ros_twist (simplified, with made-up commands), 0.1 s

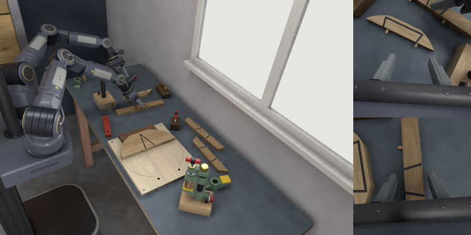R 634 65 57, 57 -8 -82, -13 -99 0, 55. L 626 266 115, 21 -53 -82, -92 -38 1, 59. Base. Camera -51 -1126 1020, 50 61 -61, 81 -58 9

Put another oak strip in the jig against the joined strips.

right_twist: {linear: {x: 0.004, y: -0.011, z: 0.000}, angular: {x: 0.00, y: 0.00, z: 0.00}}
right_gripper: {position: 0.055}
left_twist: {linear: {x: 0.000, y: -0.011, z: -0.001}, angular: {x: 0.00, y: 0.00, z: 0.00}}
left_gripper: {position: 0.059}
cmd_vel: {linear: {x: 0.000, y: 0.000}, angular: {z: 0.00}}
